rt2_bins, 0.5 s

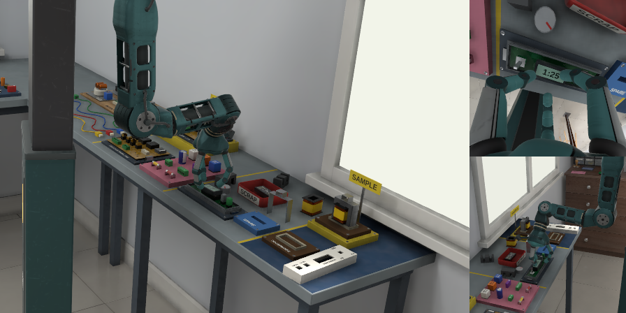R 330 158 863, 1 0 -100, 14 -99 0, 47, tips 0 -32 152, 28 16 152, -27 16 152. Base. Camera -228 -1640 1622, 31 89 -34, 95 -30 10

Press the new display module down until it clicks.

0 126 124 123 130 129 69 173 128 127 128 128 128 128 128 128 128 128 128 128
